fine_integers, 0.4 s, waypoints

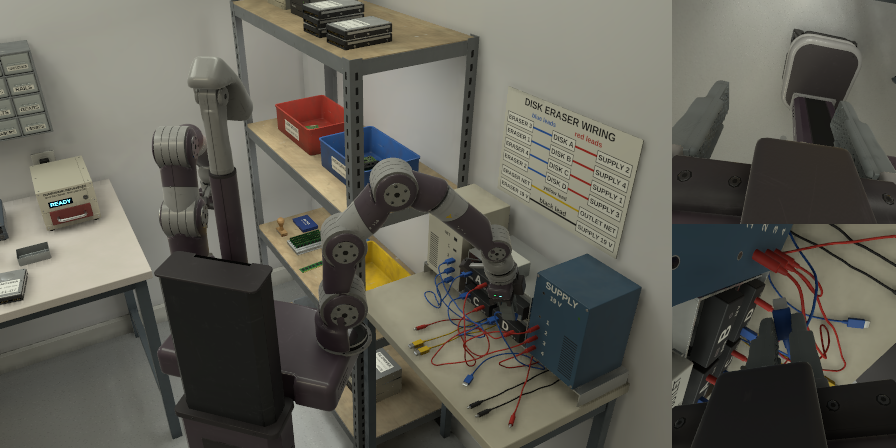R 233 -548 189, 21 -22 -95, -97 10 -24, 15. L 322 257 241, 0 0 -100, 0 -100 0, 94. Base. Camera -995 -553 1138, 81 29 -51, 31 -95 -4
23325,-54802,18879,-20442,23166,-4809,1473,32197,25743,24146,-31404,2,7,9400,0,0,0

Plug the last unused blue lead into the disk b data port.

27742,-52620,17601,-27973,15202,-4827,0,32147,25792,24145,-31412,4,5,9400,22,-22,-4
